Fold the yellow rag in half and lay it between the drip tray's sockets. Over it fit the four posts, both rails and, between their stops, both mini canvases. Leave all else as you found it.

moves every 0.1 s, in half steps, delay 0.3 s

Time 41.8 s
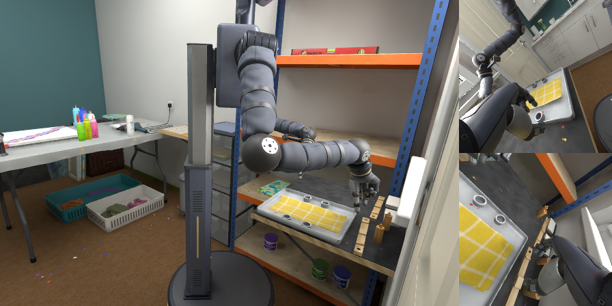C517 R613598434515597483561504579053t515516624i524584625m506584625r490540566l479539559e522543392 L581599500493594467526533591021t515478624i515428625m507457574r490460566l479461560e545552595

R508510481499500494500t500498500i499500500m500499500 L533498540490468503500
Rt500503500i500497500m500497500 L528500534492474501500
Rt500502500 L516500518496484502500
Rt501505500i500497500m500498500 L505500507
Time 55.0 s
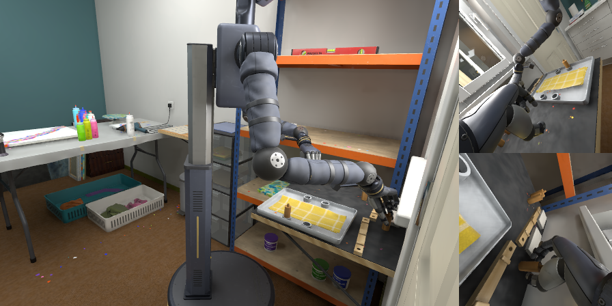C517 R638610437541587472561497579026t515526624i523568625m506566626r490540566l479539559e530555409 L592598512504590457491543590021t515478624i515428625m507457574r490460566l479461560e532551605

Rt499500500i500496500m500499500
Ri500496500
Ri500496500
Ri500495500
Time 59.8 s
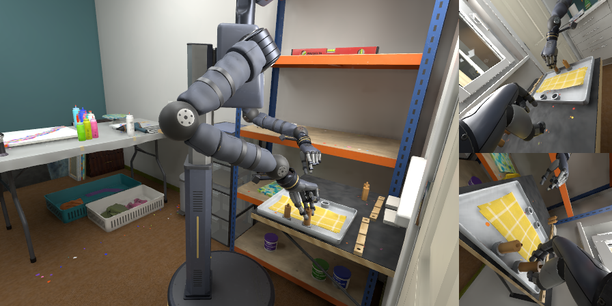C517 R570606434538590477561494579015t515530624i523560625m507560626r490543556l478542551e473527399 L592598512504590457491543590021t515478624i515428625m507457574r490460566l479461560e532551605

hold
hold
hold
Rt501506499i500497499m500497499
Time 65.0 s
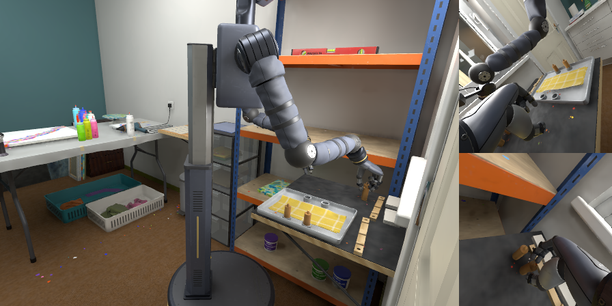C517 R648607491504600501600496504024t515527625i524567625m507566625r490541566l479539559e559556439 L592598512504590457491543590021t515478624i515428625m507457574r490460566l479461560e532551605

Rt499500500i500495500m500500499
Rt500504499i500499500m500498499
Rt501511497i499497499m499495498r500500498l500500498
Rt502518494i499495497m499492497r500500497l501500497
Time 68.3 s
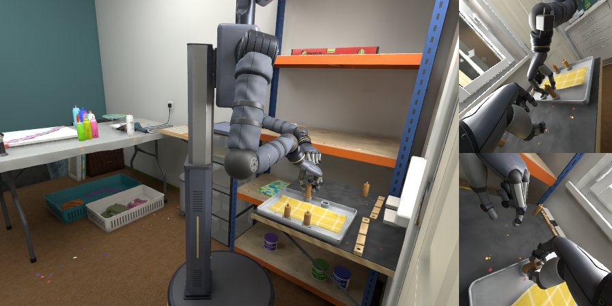C517 R585607483504600500600496505013t515532624i524561625m505560625r490542556l478542551e511558416 L592598512504590457491543590021t515478624i515428625m507457574r490460566l479461560e532551605

R500504500
hold
hold
Rt500509498i499495499m500496499
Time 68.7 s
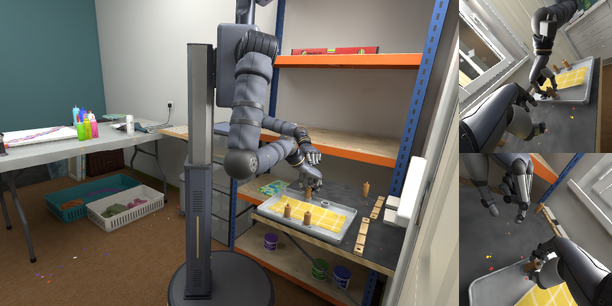C517 R585609483504600500600496505013t515532624i524561625m505560625r490542556l478542551e511558416 L592598512504590457491543590021t515478624i515428625m507457574r490460566l479461560e532551605

Rt500500501i500499500m500499500
Rt500498500i500501500m500501500
Rt500498500i500503500m500503500
Rt500497499i500504500m500504500
Rt500493500i500509500m500510500r500499502l500499501
Rt500491500i500509500m500510500r500497503l501497503
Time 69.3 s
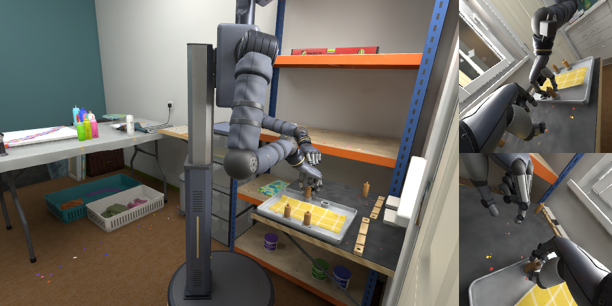C517 R585609483504600500600496505016t515530625i524561626m505561626r490542556l478542551e511558416 L592598512504590457491543590021t515478624i515428625m507457574r490460566l479461560e532551605

Rt500493500m501508500r500499506l501498505
Rr500499504l500499503
Rt500499500r500500503l500500502
Ri500501500r500500502l500500502
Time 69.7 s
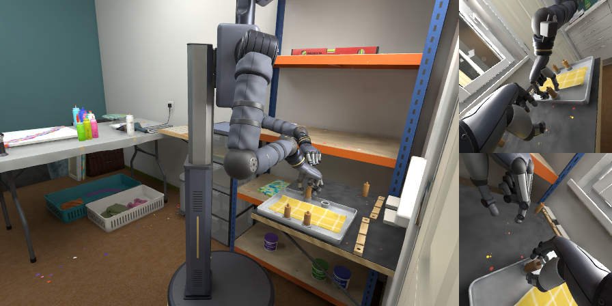C517 R585609483504600500600497505031t515524624i524570626m505570625r490541558l478540552e511558416 L592598512504590457491543590021t515478624i515428625m507457574r490460566l479461560e532551605

Rr500500502
R500488500r500500502
R500470500r500500502l500500502
R508450503r500500502
R521432507
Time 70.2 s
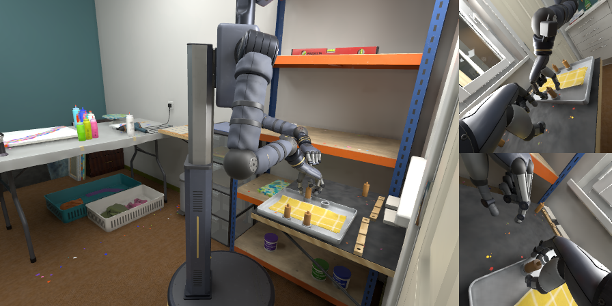C517 R585609483504600500600496505038t515520624i524573626m506573626r490540563l478539557e511558416 L592598512504590457491543590021t515478624i515428625m507457574r490460566l479461560e532551605

R547436512r500500501l501500501e550512520
R574464519e571516531
R594488521e580514540
R598496524l500500501e579510544
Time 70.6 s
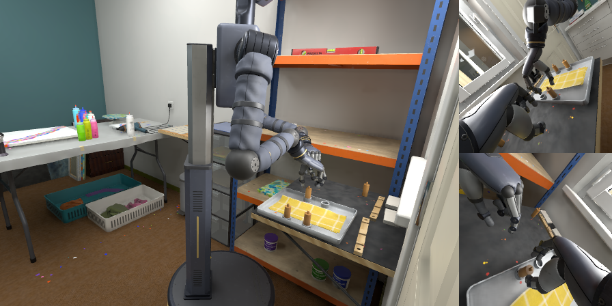C517 R587599483504600500600496504038t515520624i524573626m506573626r490540565l478539558e513559417 L592598512504590457491543590021t515478624i515428625m507457574r490460566l479461560e532551605

R598498524
R596500524
R596500524
R596498526502500500500
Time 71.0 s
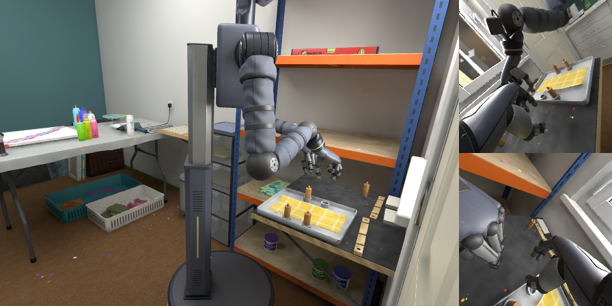C517 R606594488503600499600497505038t515520624i524573626m506573626r490540566l479539559e529562425 L592598512504590457491543590021t515478624i515428625m507457574r490460566l479461560e532551605

R598498526e585478528
R598500524e592468519
R596502522e581466528
R592504521
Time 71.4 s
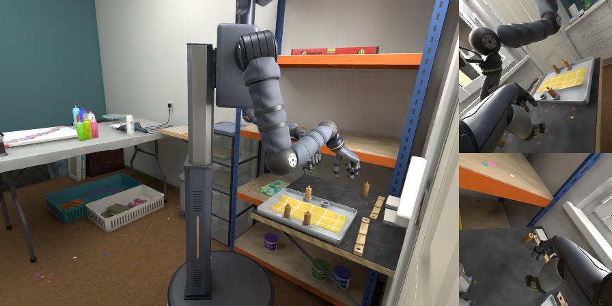C517 R626594494503600500600497505038t515520624i524573626m506573626r490540566l479539560e545561435 L592598512504590457491543590021t515478624i515428625m507457574r490460566l479461560e532551605

R572512519
R541526511
R516528504
R504516498
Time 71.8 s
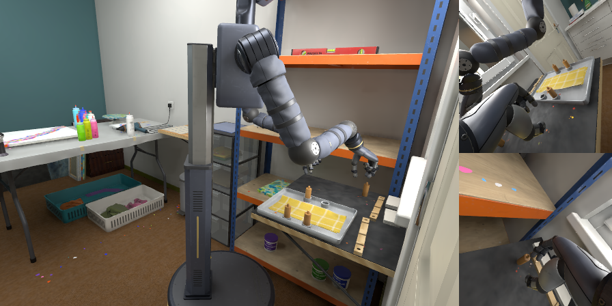C517 R647595499502600500600498505038t515520624i524573626m506573626r490540566l479539560e563554442 L592598512504590457491543590021t515478624i515428625m507457574r490460566l479461560e532551605

hold
R498500500
hold
hold
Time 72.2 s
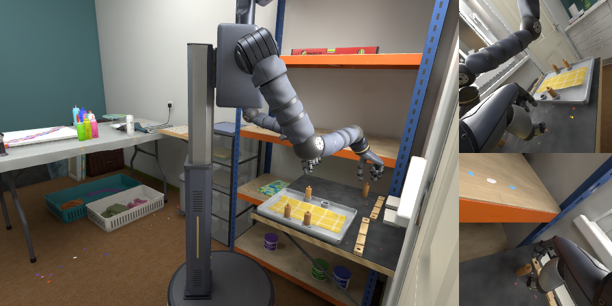C517 R653599501503600500600497505038t515520624i524573626m506573626r490540566l479539560e566552446 L592598512504590457491543590021t515478624i515428625m507457574r490460566l479461560e532551605

hold
R500514498t500505500i500495500m500495500
R500528498i500494500
R500536500t500505500i500494500m500494500
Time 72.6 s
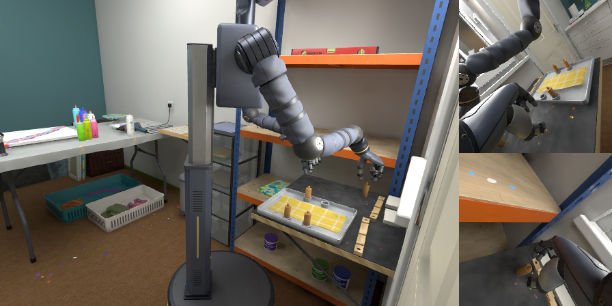C517 R653599501503600500600497505038t515520624i524573626m506573626r490540566l479539560e566552446 L592598512504590457491543590021t515478624i515428625m507457574r490460566l479461560e532551605

R500536500500500498500t500505500i500494500m500494500
R500532500t500504500i500494500m500494500
R500528500t500504500i500494500m500494500
R500516500t500504500i500494500m500494500
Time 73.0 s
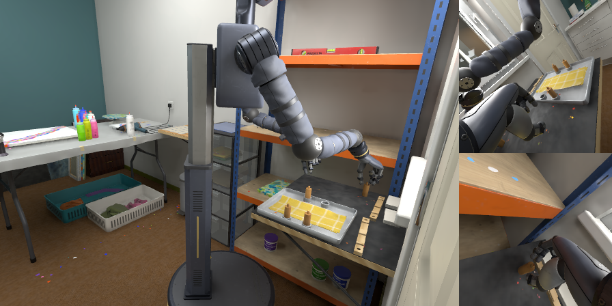C517 R653604501503600500600497505028t515525624i524568626m506569626r490540566l479539560e566553447 L592598512504590457491543590021t515478624i515428625m507457574r490460566l479461560e532551604

Rt500504500i500494500m500494500
R500500500t500501499i500498499m500499499
Rt501508498i499497499m500497498r500500499l500500499
Rt501515495i498495497m500495496r500500497l500500497
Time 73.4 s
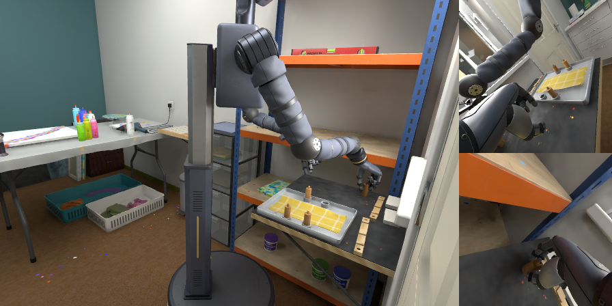C517 R653610501504600500600496505017t515529625i524562626m506562626r490540566l479539560e565553448 L592598512504590457491543590021t515478624i515428625m507457574r490460566l479461560e532551604

Rt502519494i498492497m499492496l501500497
Rt501517495r500500497
Ri499491497r500500497l501501497
R500496500m500492497
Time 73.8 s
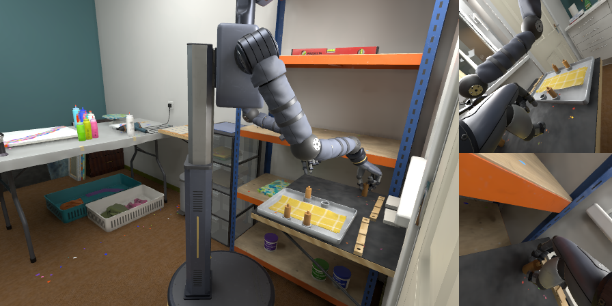C517 R653610501504600500600496505015t515530624i524560626m506560625r491540565l479539559e565553448 L592598512504590457491543590021t515478624i515428625m507457574r490460566l479461560e532551604

R498478500r500500497
R491460495r499500497l500500498
R462458479
R430466463e453522440
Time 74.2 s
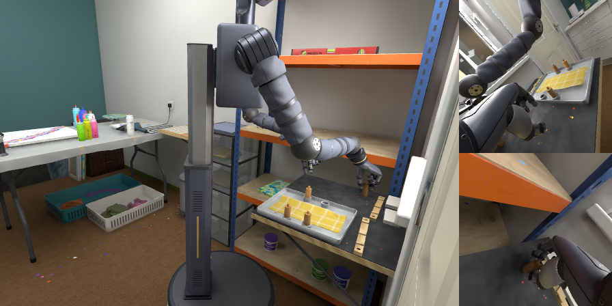C517 R653610501504600500600496505014t515531624i524560625m506560625r491540561l479540555e565553448 L592598512504590457491543590021t515478624i515428625m507457574r490460566l479461560e532551604

R411480453r500501498l500501498e438522428
R403492450e428520429
R401498450e424516432
R401500450e421508434
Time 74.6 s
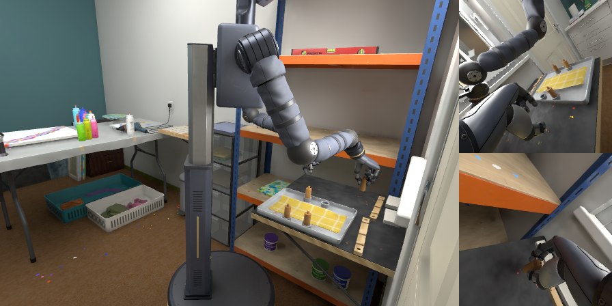C517 R646602497504600500600496504014t515531624i524560625m506560625r490540558l479540553e559556440 L592598512504590457491544590021t515478624i515428625m507457574r490460566l479461560e532551604

R401498450r500502499l500501499e421500434
R402498448e421492434
R403498450e423486436
R411500453e427480441
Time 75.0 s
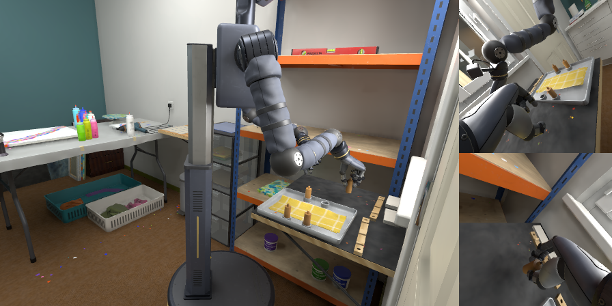C517 R625601486504600500600496505014t515531624i524560625m506560625r490541557l478541552e543559425 L592598512504590457491543590021t515478624i515428625m507457574r490460566l479461560e532551605

R435514468e446482459
R464528482
R485522492
R496508498498500502500
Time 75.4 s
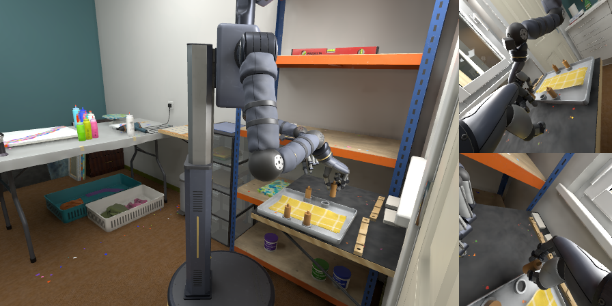C517 R605600474504600501600496504014t515531624i524560625m506560625r490542556l478542551e526556410 L592598512504590457491543590021t515478624i515428625m507457574r490460566l479461560e532551605

hold
hold
hold
R500506500502500500500
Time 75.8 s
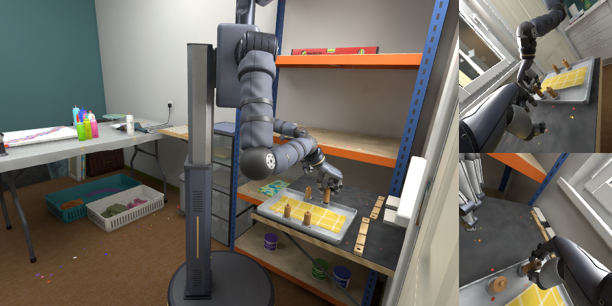C517 R600604472504600500600496505014t515531624i524560625m506560625r490542556l478542551e522555408 L592598512504590457491543590021t515478624i515428625m507457574r490460566l479461560e532551605

R500514500504500500500
R500518498504500500500
R500518498
R498516500
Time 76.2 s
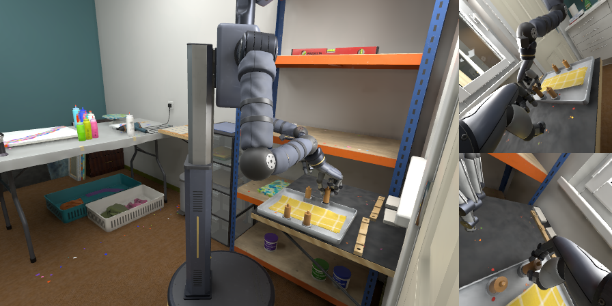C517 R600605472503600501600497505014t515531624i524560625m506560625r490542556l478542551e522555408 L592598512504590457491543590021t515478624i515428625m507457574r490460566l479461560e532551605

R498514502
R500510502
R500504500
hold
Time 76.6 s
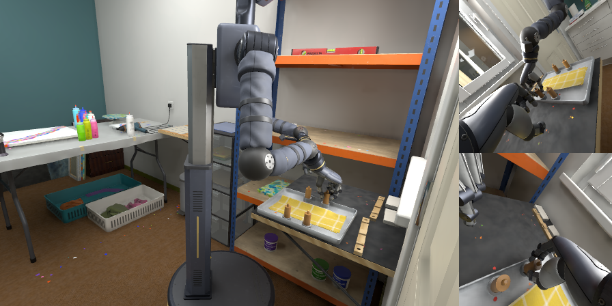C517 R600609472503600502600497505014t515531624i524560625m506560625r490542556l478542551e521555408 L592598512504590457491543590021t515478624i515428625m507457574r490460566l479461560e532551605

hold
Rt501512497i498493498m500494498
Rt500504499i499498499m500498499
Rt500499500i500501500m500501500
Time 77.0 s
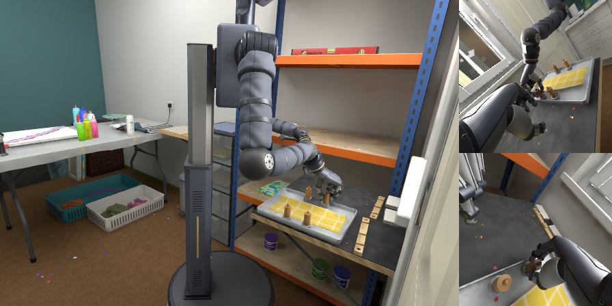C517 R600609472503600502600497505014t515531624i524560625m506560625r490542556l478542551e521555408 L592598512504590457491543590021t515478624i515428625m507457574r490460566l479461560e532551605

Rt500498500i500502500m500502500
Rt500497500i500503500m500503500
Rt500496500i500504500m500504500
Rt500494500i500508500m500507500r500500503l500498504
Rt500496500r500499503l500499503
Rt500498500r500498507l501498506
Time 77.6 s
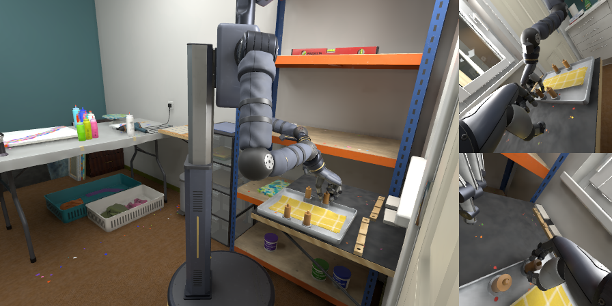C517 R600609472503600502600497505020t515528624i524563625m506563625r490542556l478542551e521555408 L592598512504590457491543590021t515478624i515428625m507457574r490460566l479461560e532551605

Rr500499504l500500503
R500496500r500499503l500500503
R500478500r500500502l500500502
R503458492500504500500
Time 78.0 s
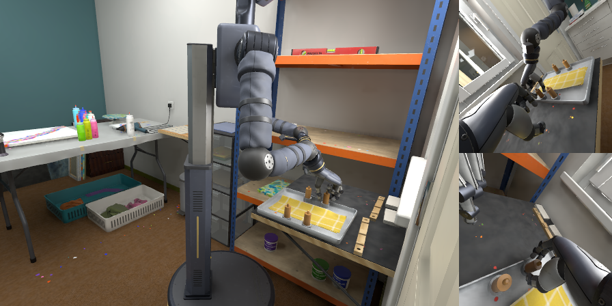C517 R600609472503600502600497505031t515524624i524570625m506569625r490541561l478540555e521555408 L592598512504590457491543590021t515478624i515428625m507457574r490460566l479461560e532551605

R510456465500514500500r500500502
R520470434498526500500r500500502l501500501
R525492412498534502500e495486477
R528508403500538500500r500500502e494486479
